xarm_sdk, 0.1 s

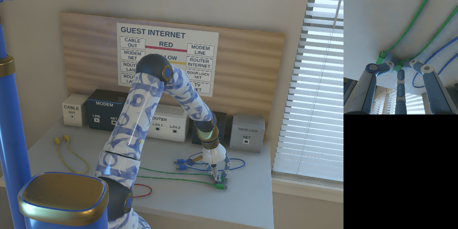R 503 -266 18, 11 -28 -96, 99 1 11, 16, tips 0 -16 147, 13 9 147, -15 9 147. Base. Camera -609 -237 848, 87 12 -47, 16 -99 4
arm.set_servo_cartesian([503.2, -265.6, 18.3, 173.6, 16.0, 88.8])
arm.set_gripper_position(99)
arm.move_thumb(0.0, -16.1, 147.4)
arm.move_index(12.6, 8.6, 147.0)
arm.move_middle(-14.8, 9.2, 147.1)
base.move(0.0, 0.0, 0.0)

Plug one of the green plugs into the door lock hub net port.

arm.set_servo_cartesian([503.4, -266.2, 30.9, 173.6, 16.1, 88.7])
arm.set_gripper_position(33)
arm.move_thumb(0.0, 6.1, 134.3)
arm.move_index(-12.4, -7.3, 128.0)
arm.move_middle(12.7, -7.6, 128.2)
base.move(0.0, 0.2, 0.0)
